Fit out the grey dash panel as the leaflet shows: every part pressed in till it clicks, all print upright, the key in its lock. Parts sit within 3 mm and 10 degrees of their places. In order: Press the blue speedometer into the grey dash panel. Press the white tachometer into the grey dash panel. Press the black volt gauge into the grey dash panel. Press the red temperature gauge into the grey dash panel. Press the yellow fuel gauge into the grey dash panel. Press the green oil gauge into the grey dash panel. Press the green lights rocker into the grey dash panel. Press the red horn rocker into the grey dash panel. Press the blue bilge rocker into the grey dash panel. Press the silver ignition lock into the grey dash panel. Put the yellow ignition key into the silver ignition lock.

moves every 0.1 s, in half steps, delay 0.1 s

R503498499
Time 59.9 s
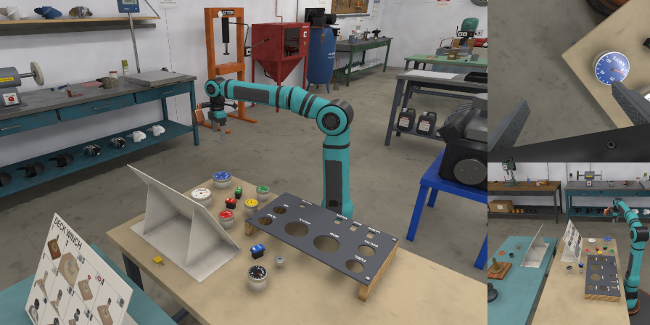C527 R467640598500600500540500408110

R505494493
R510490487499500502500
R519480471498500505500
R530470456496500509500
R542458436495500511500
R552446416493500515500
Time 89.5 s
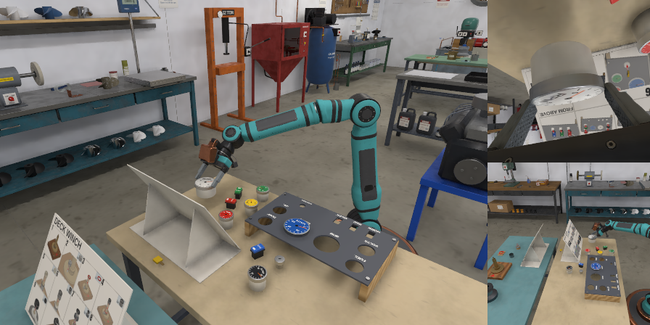C527 R458662523448564444573500432091

R603458425500516500500
R605468424500516500500
R608472423499518501500
R607478421499518502500
R608482420499518502500
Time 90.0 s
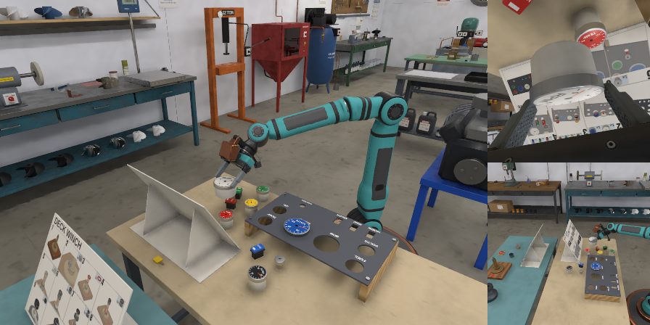C527 R480653506441564451564500423091

R607486421500518500500
R607490422498518499500
R608492421498518499500
R609494420498518499500
R609496421500518500500
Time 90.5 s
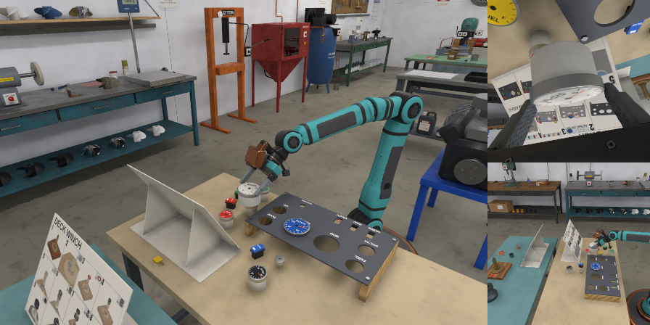C527 R503651488434564460552500415091

R609496422499518502500
R606498423498518499500
R607496423498518499500
R607496421498518499500
R607496422500518500500
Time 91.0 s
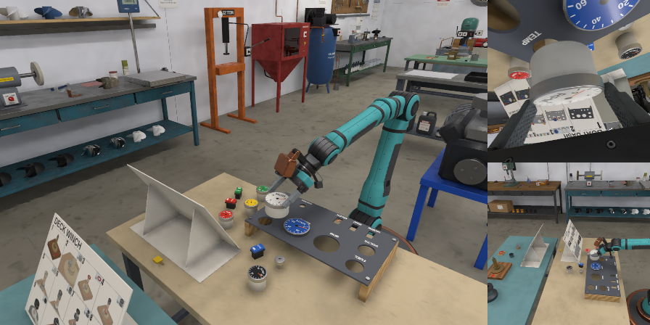C527 R527651470429564470539500408091

R608500422498516499500
R607504421498516499500
R605510423498514499500
R600518426500514500500
R583532440501510498500
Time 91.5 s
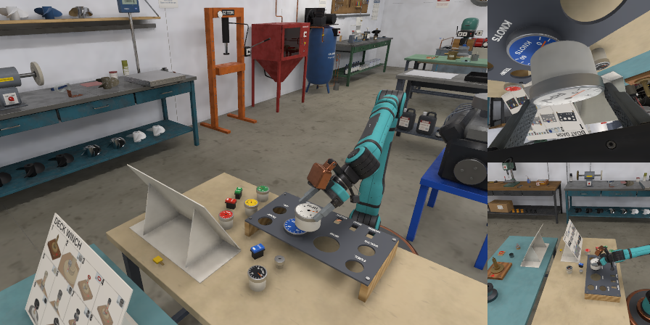C527 R551652452425563479527500404091

R561544456500508498500
R534542477
R514536491
hold
hold
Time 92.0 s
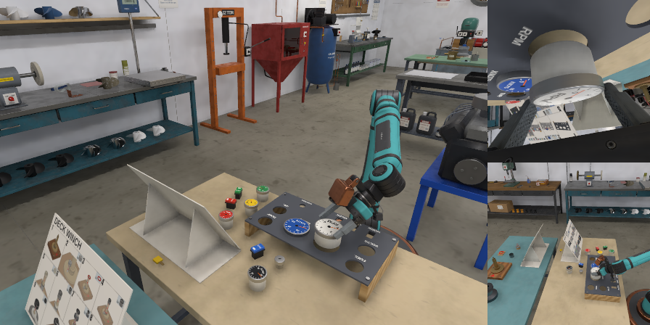C527 R564660443424563483522500402091

hold
R502498502
hold
hold
R499500504500502500500
R497504503
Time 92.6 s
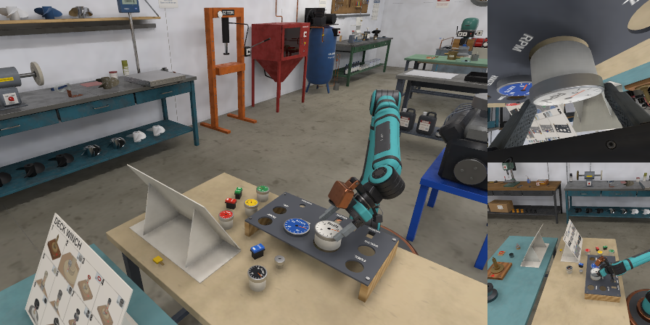C527 R564661443425564483522500402091

R497508503
R500510502
R502510502
R502510502
R502510502
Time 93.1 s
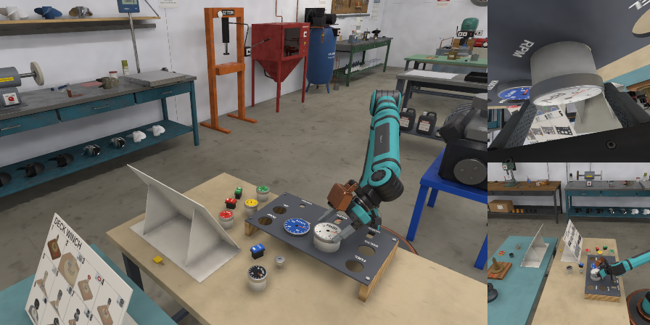C527 R563664443425564484521500402091

R502512502
R502512500
R502510500
R502510502
R502510502
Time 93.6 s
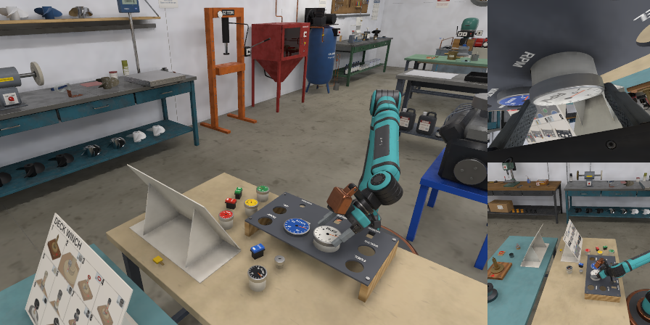C527 R563667443425564484521500402091

R502512502
R500510502
R500510502
R500510502
R502510500
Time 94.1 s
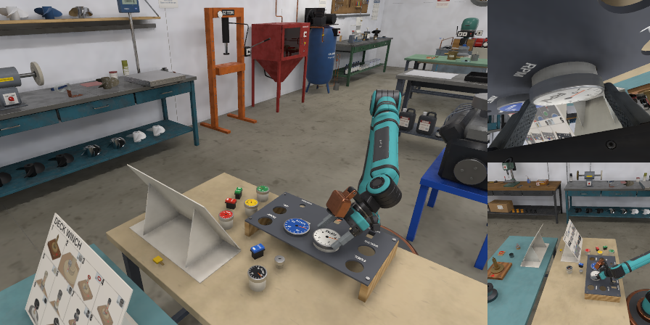C527 R563670443425564484521500402091

R502510500
R502510502
R502510502
R502510502
R502512502
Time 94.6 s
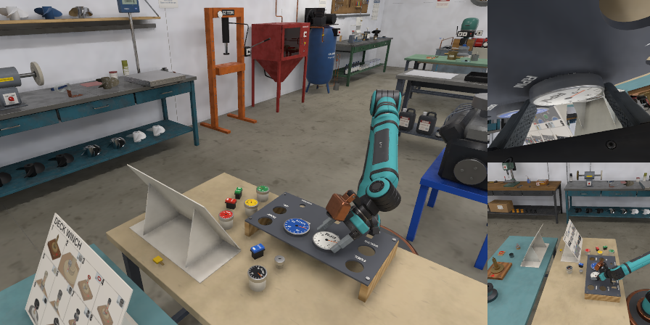C527 R563673443424563484521500402091

R502516502
R502520502
R502496500500500498500
R500496502
hold
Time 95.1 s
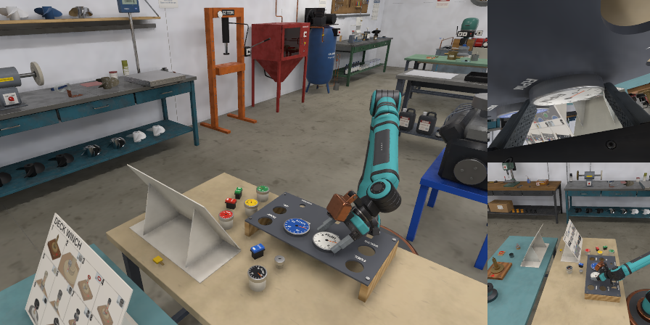C527 R563673443424563484521500402091

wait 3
R502494502
hold
hold
R502494502500500500510
hold
hold
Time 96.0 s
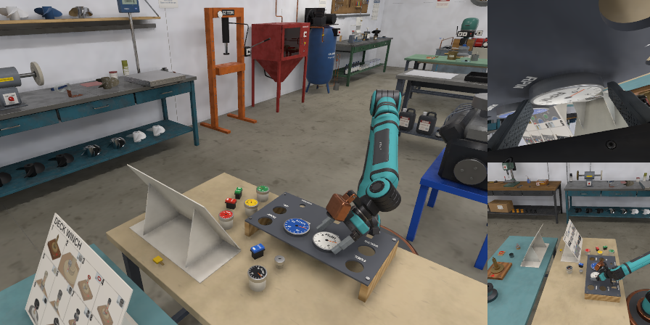C527 R563673443424563484521500402101

hold
R500496502
R500486502
R492474498
R479462492
R455460478500502500492
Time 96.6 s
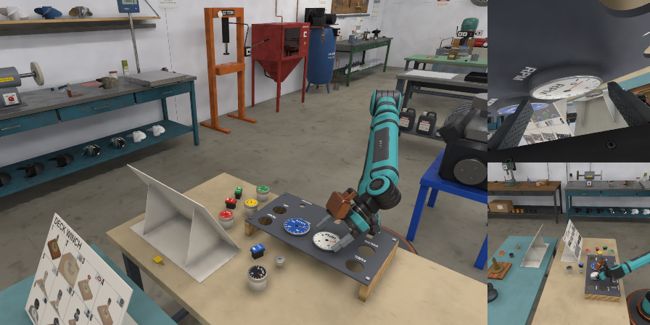C527 R562670443424563484521500402101

R427466466
R405476456500502500488
R393486452
R390492449
R388494449500502502500
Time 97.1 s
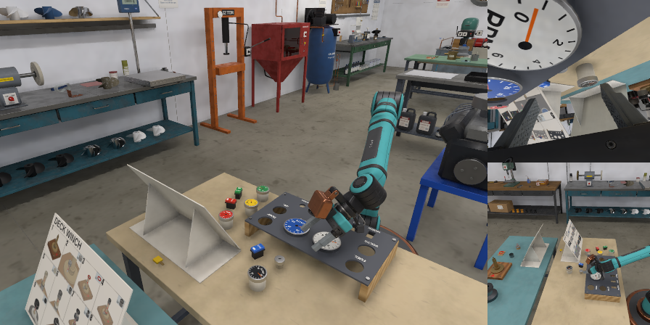C527 R544665434425564485520500402083

R386498449
R386502449500502500500
R390508448500502500500
R393516451
R406526458500502502500
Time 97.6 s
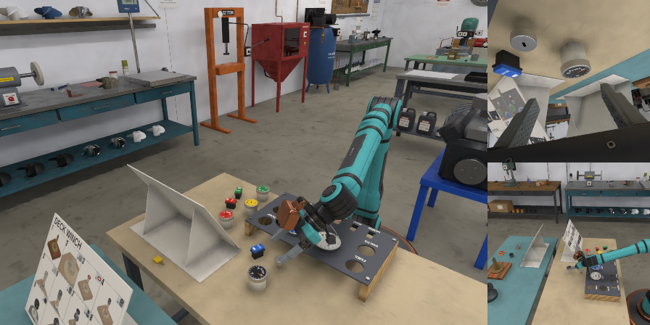C527 R519666422425565486518500402083

R427534466
R453536479
R476530488
R490520498
R498510500
